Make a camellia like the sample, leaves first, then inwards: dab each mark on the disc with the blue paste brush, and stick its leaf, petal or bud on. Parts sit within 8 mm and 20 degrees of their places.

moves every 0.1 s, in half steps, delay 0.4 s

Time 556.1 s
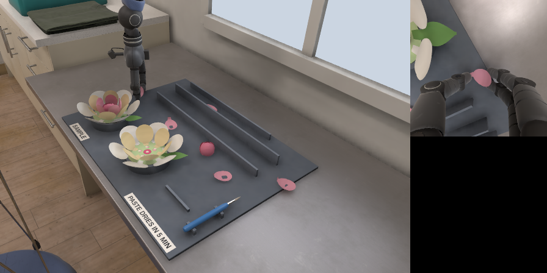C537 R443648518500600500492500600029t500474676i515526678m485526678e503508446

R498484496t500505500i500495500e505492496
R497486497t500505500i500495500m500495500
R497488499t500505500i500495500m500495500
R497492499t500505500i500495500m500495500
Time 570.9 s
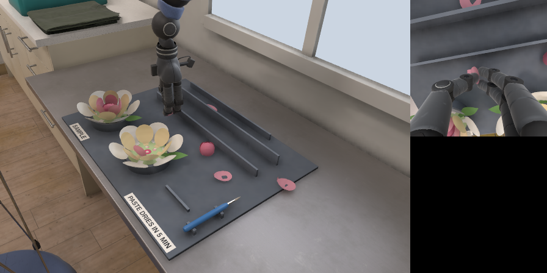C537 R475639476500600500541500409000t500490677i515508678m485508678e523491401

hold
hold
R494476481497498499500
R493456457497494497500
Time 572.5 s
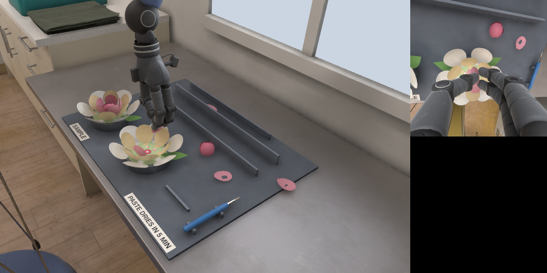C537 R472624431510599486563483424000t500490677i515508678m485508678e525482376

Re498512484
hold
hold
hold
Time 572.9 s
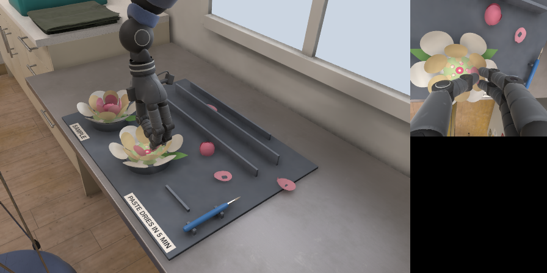C537 R471631423512598483567479428000t500490677i515508678m485508678e525487374

hold
hold
R496502500501500502500
R496508500m500499500
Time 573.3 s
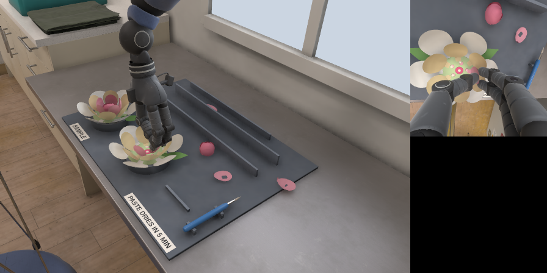C537 R471632423512598483567479428000t500490677i515508678m485508678e524489373

R496510500503500501500i500499500
R496508500
R497504499t500502499m500498499
R497502499i500498499
hold
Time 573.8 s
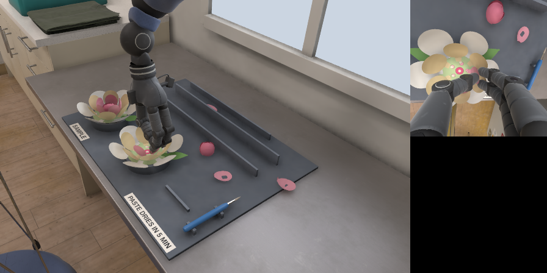C537 R471633423511598483567480428000t500490677i515508678m485508678e524489373

hold
hold
R496500500
hold
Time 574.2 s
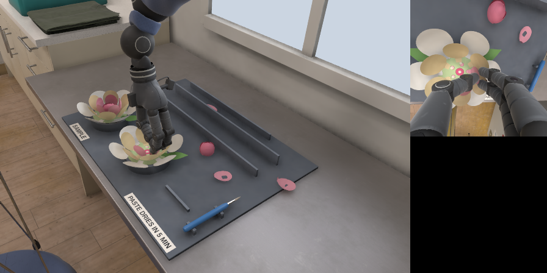C537 R471635423511598484567481428000t500490676i515508678m485508678e524490372

R496500502
hold
hold
hold
hold
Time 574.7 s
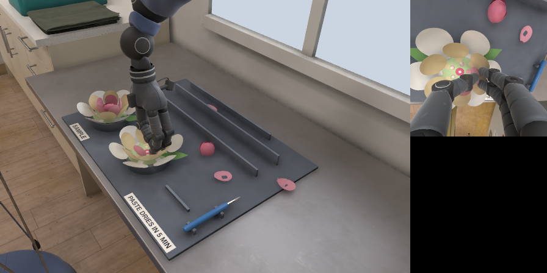C537 R471635423511598484567481428000t500490676i515508678m485508678e524490372

R497498499
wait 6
Ri500499500m500499500
Rt500501500
Rt500499500i500501500m500501500
Rt500498500i500502500m500502500
Rt500496500i500504500m500504500
Rt500496500i500504500m500504500
Rt500498500
hold
hold
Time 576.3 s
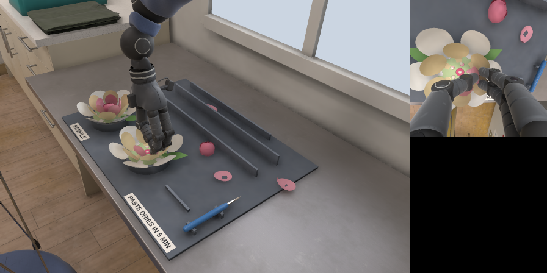C537 R471635423511598484567481428000t500489677i515509679m485509678e524490372

Ri500501500
hold
hold
R497494499
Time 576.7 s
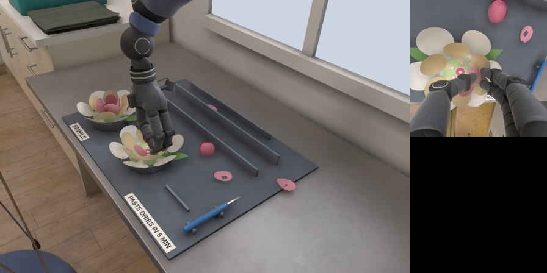C537 R471635423511598484567481428005t500485677i515512678m485513678e524490372

R497490499
R497488497
R497486497
R496482495
R498474494t500496500i500504500m500504500
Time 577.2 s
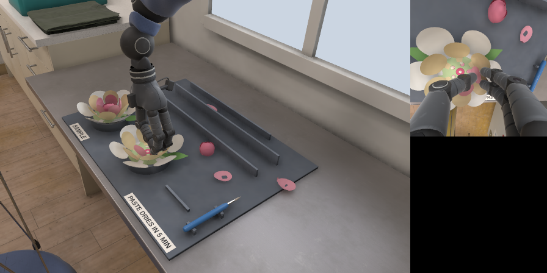C537 R471635423511598484567481428005t500485677i515513678m485513678e524490372

R499464492
R503458490
R527464487500498500500t500497500i500503500m500503500
R559476485501496502500t500497500i500504500m500504500e495468418
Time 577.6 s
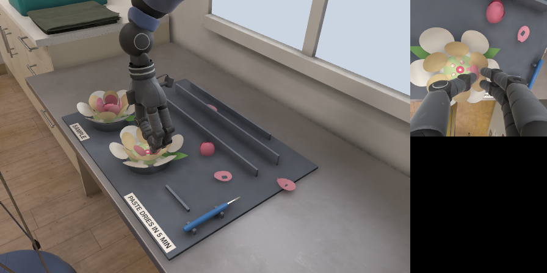C537 R471632422511598484567481428005t500485677i515513678m485513678e524489371

R586490482504494505500t500496500i500504500m500504500e484468403
R600502481504494505500i500503500m500503500
R606508478506494504500t500496500i500504500m500504500
R604510479506494504500
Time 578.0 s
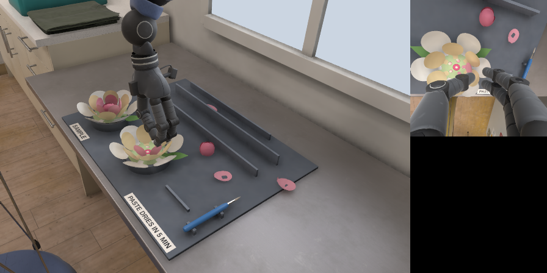C537 R475625420511598485568481429014t500481677i515518678m485517678e524485364

R604512479506494504500t500496500i500504500m500505500
R605512481505494502500i500503500
R604514479505492502500t500496500i500504500m500504500
R602516480505492502500
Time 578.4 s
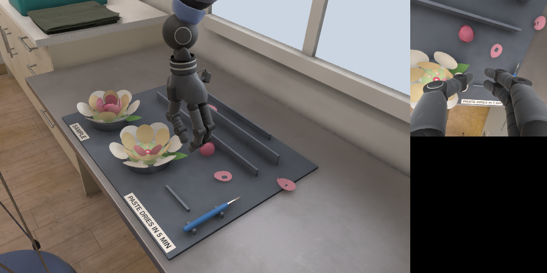C537 R494626417508599488571486431021t500477677i515521678m485521678e521480345

R603518477507494501500t500496500i500505500m500504500e493496483
R602518480507494501500
R602518480508494503500t500495500i500505500m500505500
R600520481505494502500t500497500i500503500
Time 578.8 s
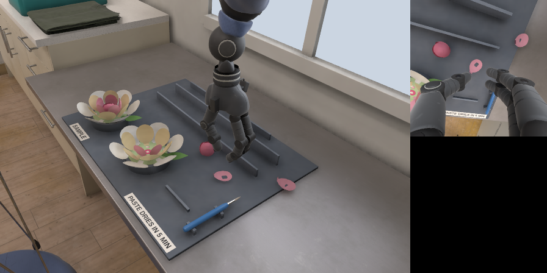C537 R516629413505600492575491434030t500473677i515525678m485526678e518479333

R592520482505494502500t500496500i500503500m500504500
R576520484t500497500i500503500
R554516489504498500500
R536512492502498499500
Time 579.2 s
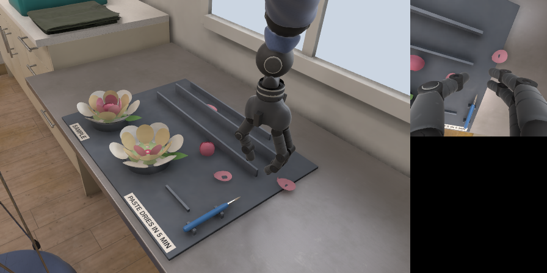C537 R541634408501600497578497438041t500468677i515531678m485531679e517478330

R519508492
R506502498
hold
hold
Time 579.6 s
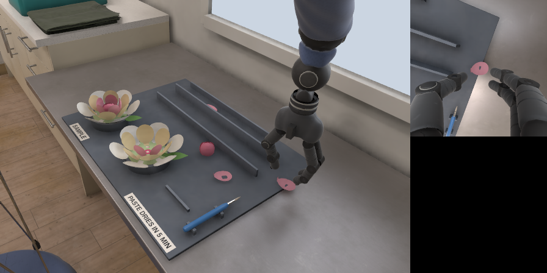C537 R557639406499600500580501440047t500464677i515534679m485534679e518480334

hold
R495506498502498499500
R491514495
R493518494
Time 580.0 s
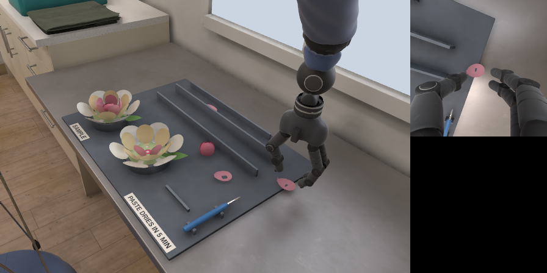C537 R558640405500600500580500440047t500464677i515534679m485534679e518480335

R495520498e507506523
R494518500
R493514505
R492510501
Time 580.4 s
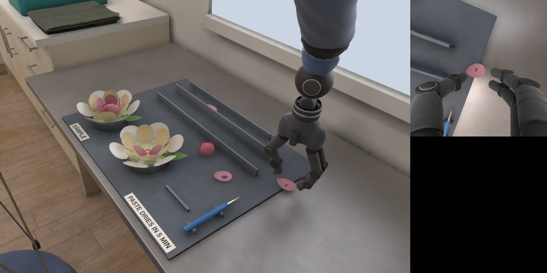C537 R558643405500600500581500441047t500464677i515534679m485534679e518481335

R492508501
R491504504
R492502507t500501500i500499500m500499500
R492500507t500504499i500497499m500496499
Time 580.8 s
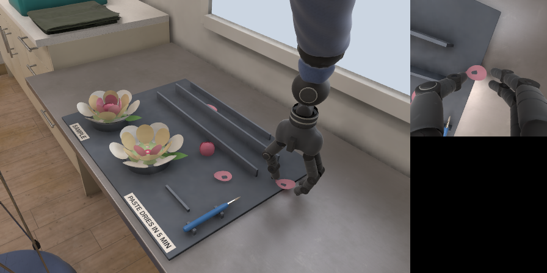C537 R557647405500600500581500441047t500464677i515534679m485534679e519482338

R491498506t500504500i500496500
R490496506t500501500i500499500m500499500
R490496506t500503500i500497500m500498500
R491496504t500503500i500496500m500497500
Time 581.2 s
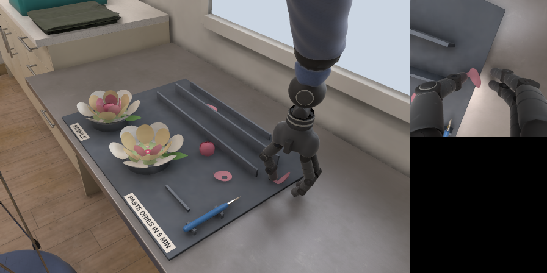C537 R556649406500600500581500441047t500464677i515534679m485534679e519483339

R491494504t500505500i500495500m500495500
R493488503t500505500i500495500m500495500
R494484502t500505500i500495500m500495500
R496480502t500505500i500495500m500495500
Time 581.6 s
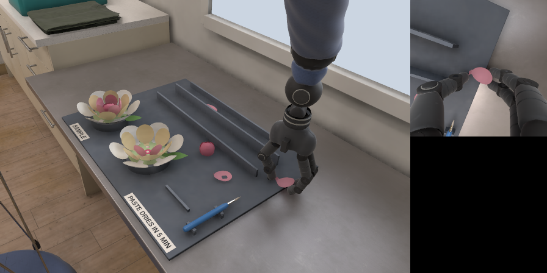C537 R554649407500600500581500441040t500468677i515531678m485530678e519483340

R496480500t500505500i500495500m500495500
R494482500t500505500i500495500m500495500
R494484500t500505500i500495500m500495500
R494484502t500505500i500495500m500495500
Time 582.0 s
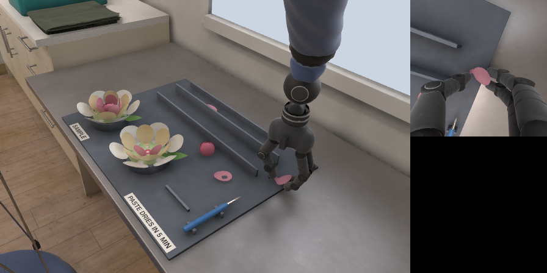C537 R553647408500600500581500441029t500474677i515526678m485525678e519482339

R494486502t500505500i500495500m500495500
R496488500t500505500i500494500m500495500
R497490499t500505500i500494500m500495500
R497492499t500505500i500494500m500495500
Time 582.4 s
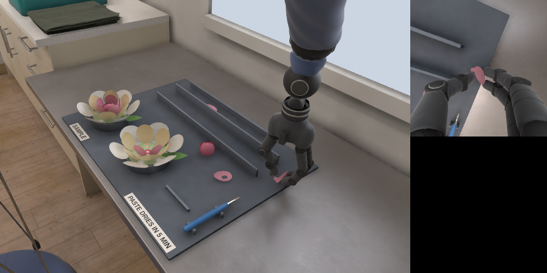C537 R553644408500600500581500441017t500480677i515520678m485520678e519481337

Rt500505500i500494500m500495500
Rt500505500i500495500m500495500
Rt500501499i500498499m500499499
Rt500502499i500497499m500498499
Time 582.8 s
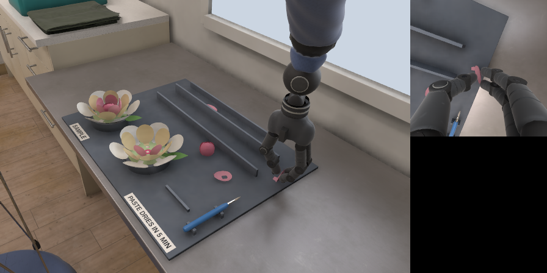C537 R552642408500600500581500441004t500487677i515513678m485513678e518481336

hold
R497494499t500504499m500497499
R498490501
R498486501
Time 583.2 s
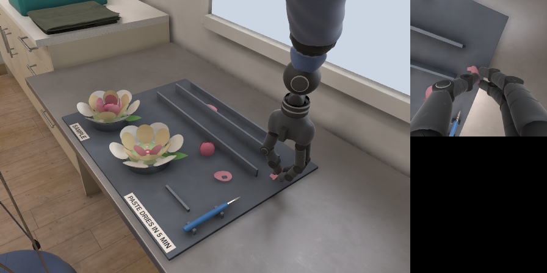C537 R552642408500600500581500441000t500490676i515508678m485510678e518481336

R497484499t500503499
R497478499i500497499
R496472500
R496464500
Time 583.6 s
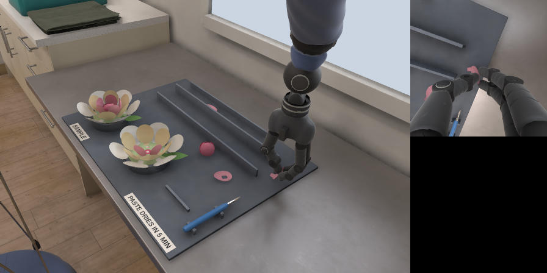C537 R553641409500600500581500441000t500491676i515508678m485509678e518480335

R497464499
R497474499
hold
hold
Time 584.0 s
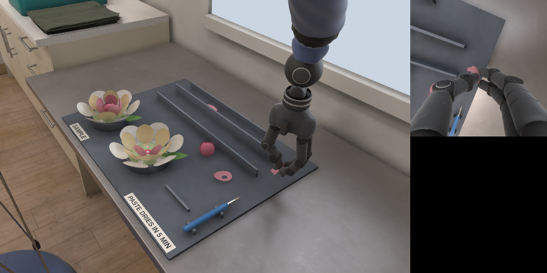C537 R552638409500600500581500441000t500491676i515508678m485509678e518479333

hold
R477482503501514502500
R454466508503532503500
R427462512505550507500
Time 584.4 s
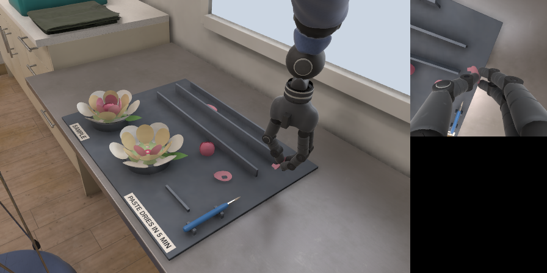C537 R552633408500600500581500441000t500491676i515508678m485509678e517478331

R411468515506562509500
R405474517505566511500
R404480520503568512500
R405484521503568514500
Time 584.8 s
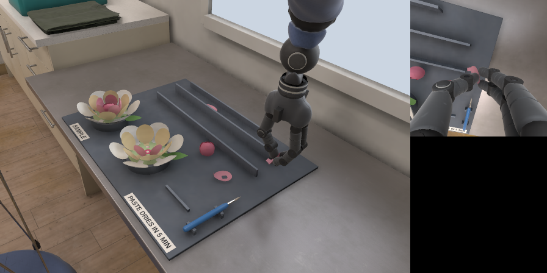C537 R546629410499600502571502429000t500491676i515508678m485509678e516477328

R404486520503568514500
R403488516502568514500
R404488518500566517500
R404490518500566517500
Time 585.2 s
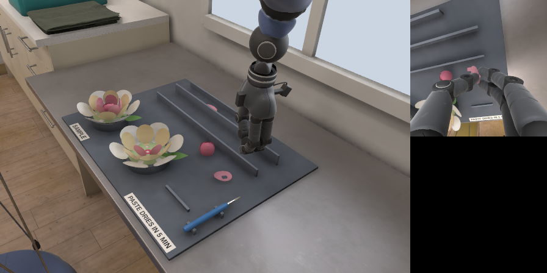C537 R527624414494600506529508405000t500491676i515508678m485509678e513477321

R404492518499568518500
R402494519499568518500
R402496519497568519500
R402496519496568521500e505502507
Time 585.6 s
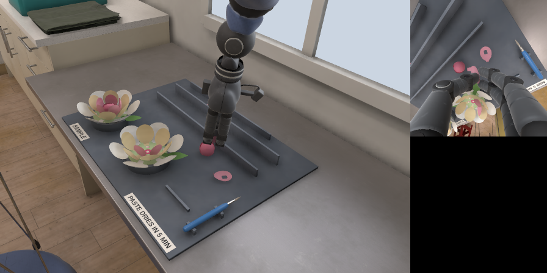C537 R507622417488599511479509403000t500491676i515508678m485509678e511477318

R400498519496568521500m500498500e506502510
R401500521494568522500e508504514
R400506519495568524500e508510519
R407510516495562524500
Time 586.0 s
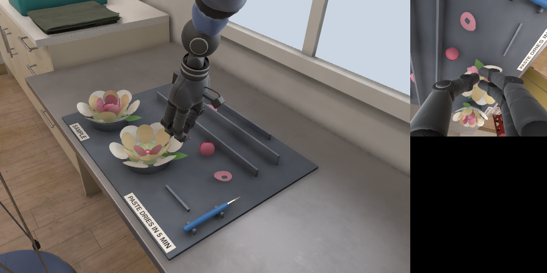C537 R489622421484597516439503421000t500491676i515508678m485509678e511477318

R419514514493554520500
R439520510493540516500
R460520508498526512500
R480514504500514506500
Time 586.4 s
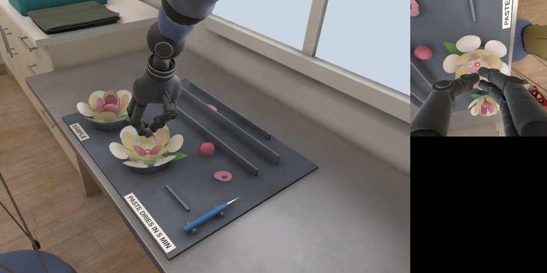C537 R465623426477595522407486465000t500491677i515508678m485509678e513479322

R491508499
hold
hold
hold
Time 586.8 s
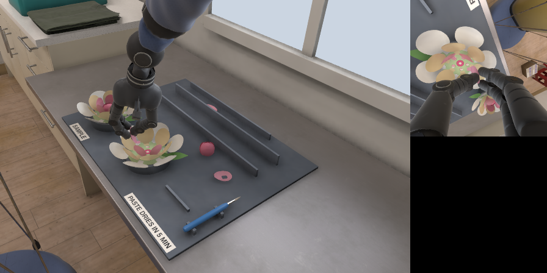C537 R454627428474593524403475491000t500491677i515508678m485509678e515482328

R499504507497502499500
R498510512495504498500i500498499
R497518510
R500522504t500502499
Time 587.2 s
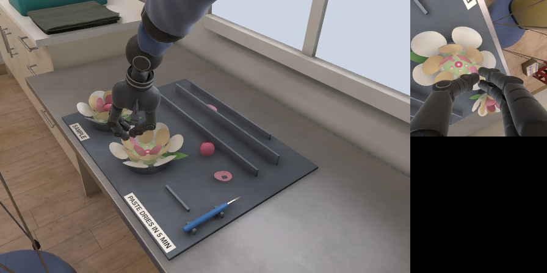C537 R454628428474593525404475492000t500491677i515508678m485509678e515482328

R499522498
R497518497m500499499
R496510500
R498506501
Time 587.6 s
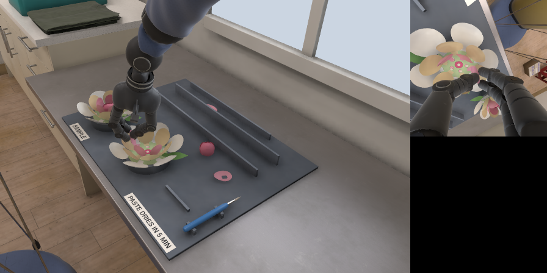C537 R454631429475594523403475495000t500491677i515508678m485509678e517484333

hold
hold
hold
R497500499
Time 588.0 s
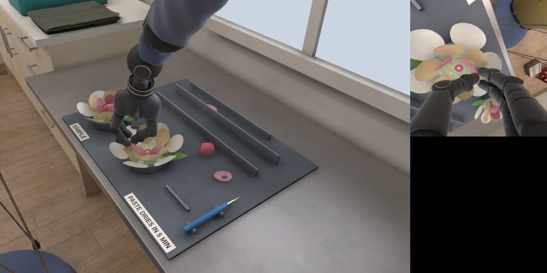C537 R454635429475594523403476494000t500490676i515508678m485510678e518486335

R497502499
hold
hold
hold
hold
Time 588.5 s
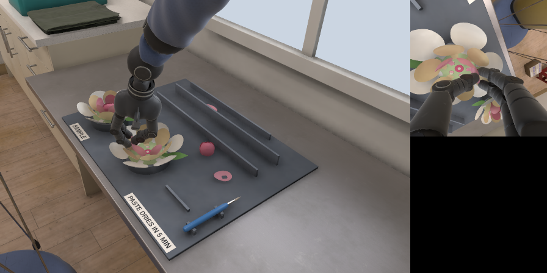C537 R454636429475594523403476494000t500490676i515508678m485510678e518486335

R498496501
hold
hold
R497498499
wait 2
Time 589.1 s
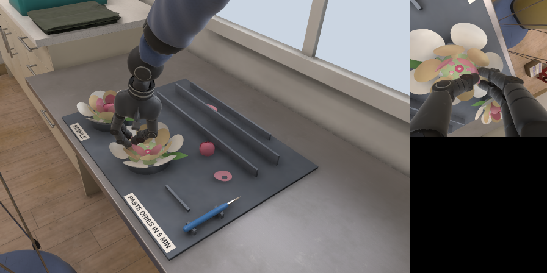C537 R454636429475594523403476494000t500491676i515508678m485510678e518486335

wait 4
Ri500499500
Rt500501500m500499500
Rt500499500i500501500m500501500
Rt500498500i500502500m500502500
Rt500496500i500504500m500504500
hold
Rt500497500i500504500m500502500
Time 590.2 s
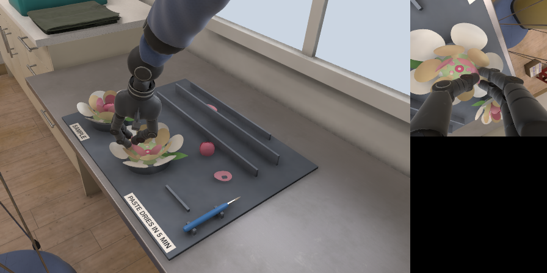C537 R454636429475594523403476494000t500490676i515508679m485510678e518486335

hold
Ri500501500
hold
hold
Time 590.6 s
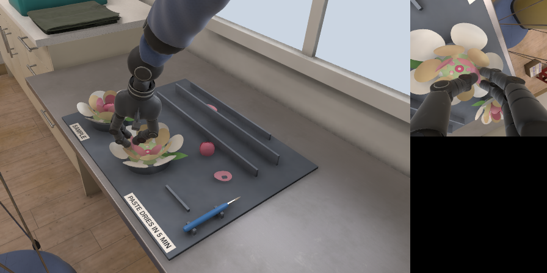C537 R454636429475594523403476494003t500487677i515511679m485513678e518486335

R497494499
R496490502
R496488502
R496488502
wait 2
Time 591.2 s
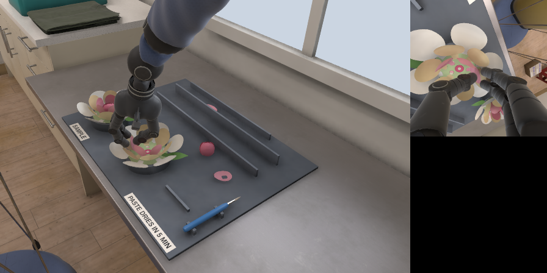C537 R454635429475594523403476494005t500486677i515513679m485514678e518486335

R496496502
hold
hold
hold
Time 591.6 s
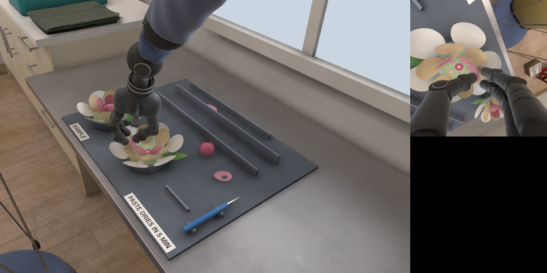C537 R454634430475594523403476494005t500486677i515513679m485514678e517485335

R499494498
R501490497
R503486497
R503482497t500496500i500504499m500504500
R509472494
R514464492497504499500
R525468492493522503500t500497500i500503500m500502500
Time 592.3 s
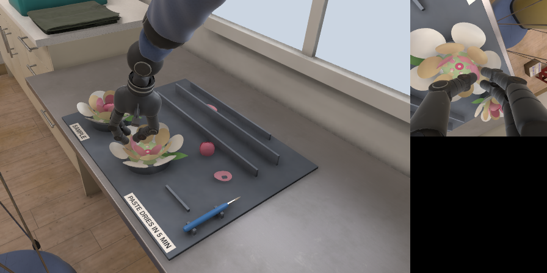C537 R454633430475594523403476494005t500486677i515513679m485514678e517485334

R533478491485544506500t500496500i500504500m500503500
R545490488480562508500m500503500
R551498488476574510500t500497500i500503500m500504500
R556502488476578510500t500498500e500490494
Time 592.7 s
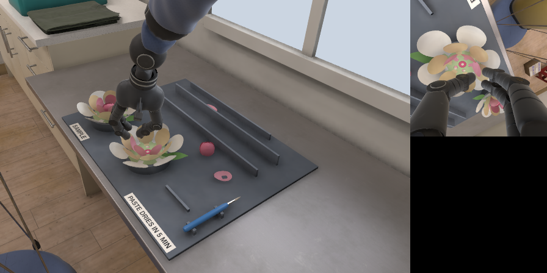C537 R457628429476594523403476496012t500482677i515517678m485517678e516483329

R555506486478580509500t500497500i500503500m500504500e500490500
R555508486479582506500
R555508486479582506500t500496500i500504500m500504500
R555508486481582506500
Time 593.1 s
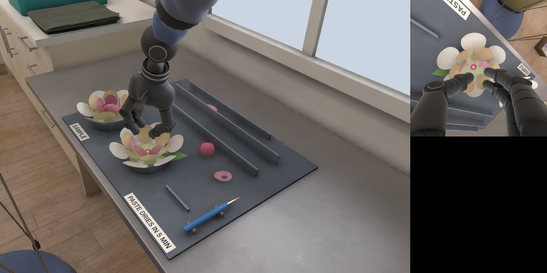C537 R465625427478595520409473531019t500478677i515520678m485520678e514481325

R555510486483582505500t500496500i500504500m500503500
R557512485482582503500t500498500
R557512485482582503500t500497500i500504500m500503500
R555512486485582500500
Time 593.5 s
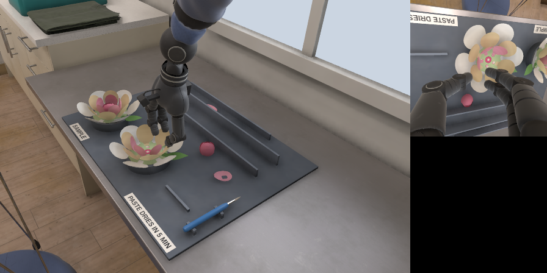C537 R477627424483597516445477580025t500475677i515523678m485524678e514479325

R554514484485584500500t500496500i500504500m500504500
R555514486487584499500e505502513
R556514488488584498500t500496500i500503500m500504500e507500517
R556516488490584496500t500498500
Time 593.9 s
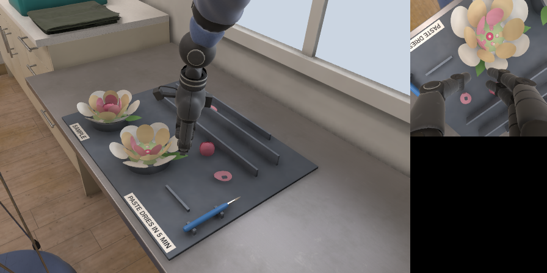C537 R491630421488599510509491599033t500471677i515527678m485527678e515480326

R555516486490582496500t500497500i500503500m500503500
R548516485491574495500i500502500
R541516490494564496500i500502500
R531514492496550495500
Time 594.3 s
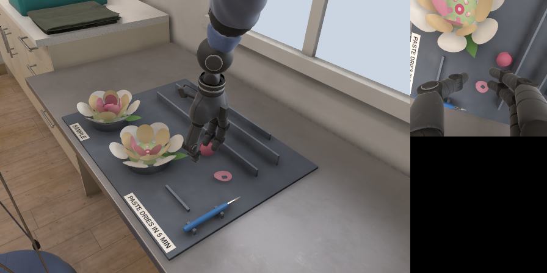C537 R504634418493600506565500576041t500467677i515531678m485531678e515480328

R519512494497534497500
R510506498498520496500
R502504499499508498500
hold
